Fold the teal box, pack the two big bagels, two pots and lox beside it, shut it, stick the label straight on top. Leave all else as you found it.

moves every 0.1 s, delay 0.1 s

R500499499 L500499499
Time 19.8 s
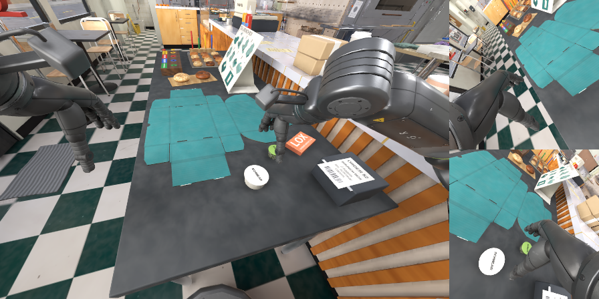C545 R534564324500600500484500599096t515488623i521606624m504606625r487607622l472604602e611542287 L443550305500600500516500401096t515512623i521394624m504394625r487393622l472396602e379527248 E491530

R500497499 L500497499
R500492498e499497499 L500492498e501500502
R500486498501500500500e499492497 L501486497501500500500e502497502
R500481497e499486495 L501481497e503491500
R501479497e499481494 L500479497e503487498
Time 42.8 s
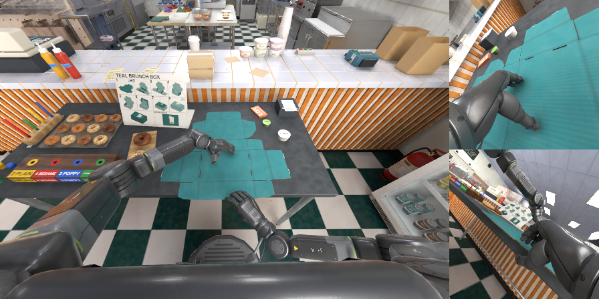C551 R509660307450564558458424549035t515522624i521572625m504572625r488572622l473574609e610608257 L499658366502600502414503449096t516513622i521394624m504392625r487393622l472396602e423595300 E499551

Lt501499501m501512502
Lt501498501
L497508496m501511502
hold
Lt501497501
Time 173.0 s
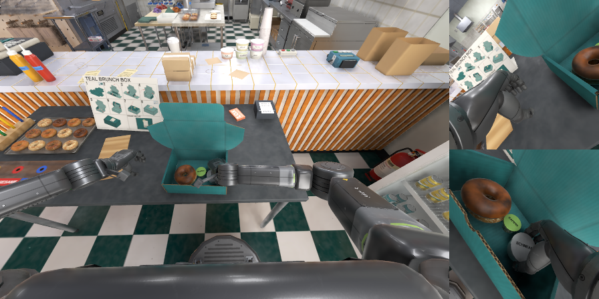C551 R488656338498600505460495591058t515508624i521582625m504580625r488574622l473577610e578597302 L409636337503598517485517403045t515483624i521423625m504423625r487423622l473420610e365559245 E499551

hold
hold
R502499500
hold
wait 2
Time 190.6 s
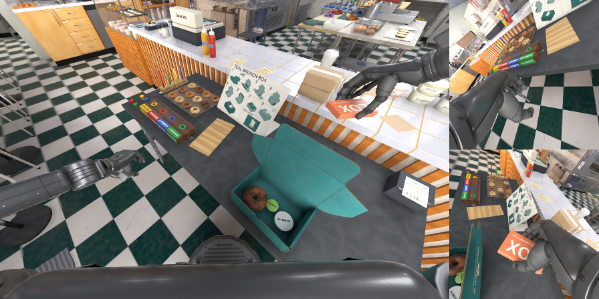C551 R588561341473596495480500598060t515508624i521584625m504583625r488582621l473589609e636550257 L409636337503598517485517403045t515483624i521423625m504423625r487423622l473420610e364559245 E499551

hold
B499501497
B497503490
B493507479
B489510468
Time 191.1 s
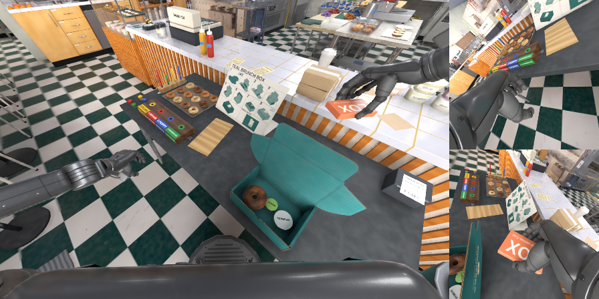C551 R588561341473596494480500598060t515508624i521584625m504583625r488582621l473589609e636550257 L408636337503599517485517403045t515483624i521423625m504423625r487423622l473420610e363559244 E499551

B486514458
B484517449
B481520440
B479522433
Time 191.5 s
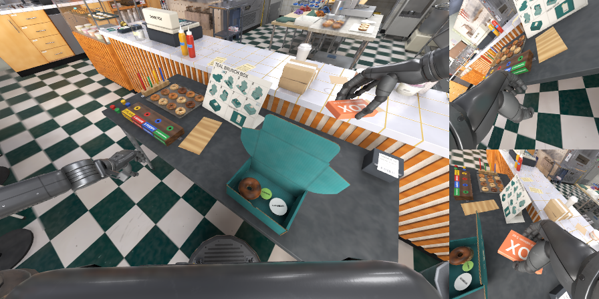C551 R588561341473596495480500598060t515508624i521584625m504583625r488582621l473589609e636550257 L408636337503598517485517403045t515483624i521423625m504423625r487423622l473420610e364559245 E499551

B477525427
B477526424
B476527421
B476527421
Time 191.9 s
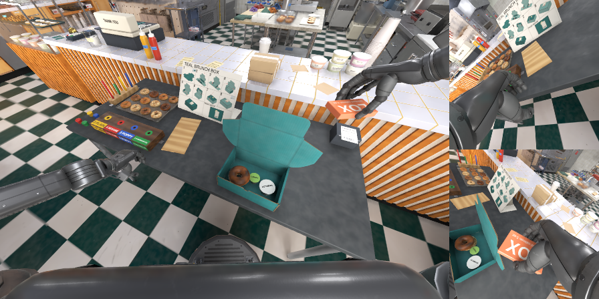C551 R588561341473596495480500598060t515508624i521584625m504583625r488582621l473589609e636550258 L408636337503598517485517403045t515483624i521423625m504423625r487423622l473420610e364559245 E499551

B475526421
B476526423
Rt499513499m501496500 B477525426
B479522433
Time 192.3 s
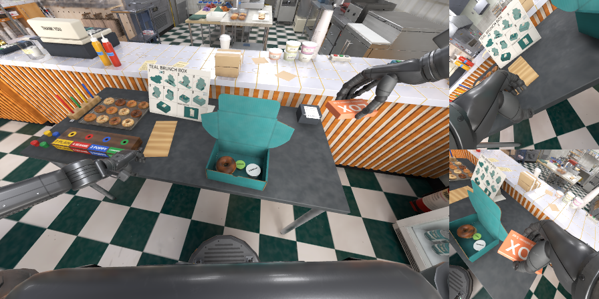C551 R588561341473596495480500598060t515508624i521584625m504583625r488582621l473589609e636550258 L408635337503598517485517403045t515483624i521423625m504423625r487423622l473420610e364559246 E499551

B481520440
B484518447
B487514457
B489510466
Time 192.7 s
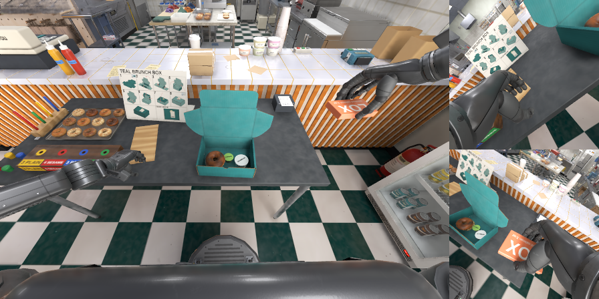C551 R588560341473596495480500598060t514508624i521583625m504583626r488583621l473589609e637550258 L409636337503598517485517403045t515483624i521423625m504423625r487423622l473420610e365559246 E499551

B492507477
B496504488
hold
hold
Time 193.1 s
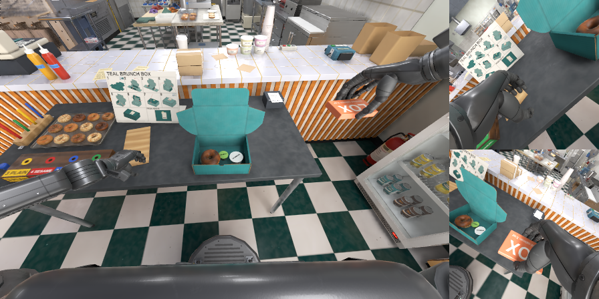C551 R588560341473596495480500598060t514508624i521583625m504583626r488583621l473589609e637550258 L409636337503598517485518403045t515483624i521423625m504423625r487423622l473420610e364559246 E499551

Rt501513499m500496499
hold
hold
R496502500
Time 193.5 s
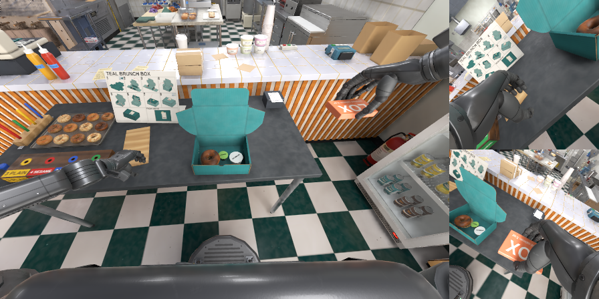C551 R588561341473596495480500598060t514508624i521583625m504583625r488583621l473589609e636550257 L408636337503598517485517403045t515483624i521423625m504423625r487423622l473420610e364559245 E499551

R478518506
R457536513
R444546517
R442548518
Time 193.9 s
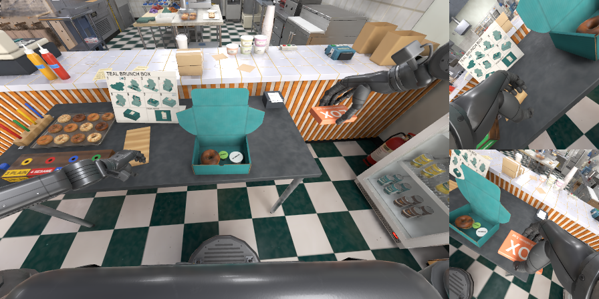C551 R574573346474596494480500598060t514508624i521583625m504583625r488583621l473589609e634554264 L408636337503598517485517403045t515483624i521423625m504423625r487423622l473420610e364559245 E499551

R442547517
R443547516
R444546516t502513500
R443547516e471527538
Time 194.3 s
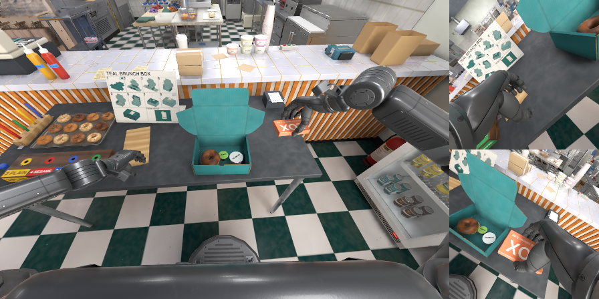C551 R551592352473596494480500598060t515508624i521583625m504583625r488583621l473589609e626564279 L409636337503598517485517403045t515483624i521423625m504423625r487423622l473420610e364559245 E499551

R444547516e467526537
R444547516
R444548516
R444547516
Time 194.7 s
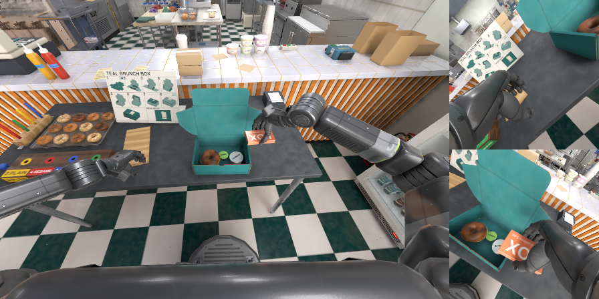C551 R528611358473596494480500598060t516508625i521584625m504583625r488582621l473589609e612576293 L409636337503598517485517403045t515483624i521423625m504423625r487423622l473420610e364559245 E499551

R444547516
R448544516
R467528510
R488511504
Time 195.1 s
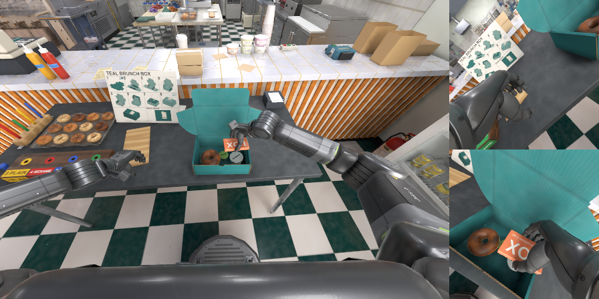C551 R508628364473596494480501598060t516508625i521584626m504583625r488582621l473589609e594587301 L409636337503599517485517403045t515483624i521423625m504423625r487423622l473420610e365559245 E499551

R502500500501500500500
Rt499513499i500492500
hold
R501508501
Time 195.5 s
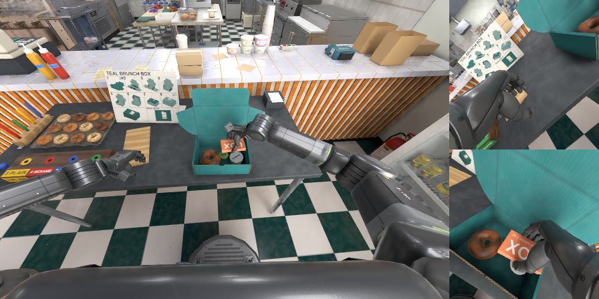C551 R508628364473596495480500598060t515508625i521584626m504583625r488582621l473589609e594587301 L409636337503598517485517403045t515483624i521423625m504423625r487423622l473420610e364559245 E499551

R501524504
R501537504e494512496
R501540502e494513495
R501535500
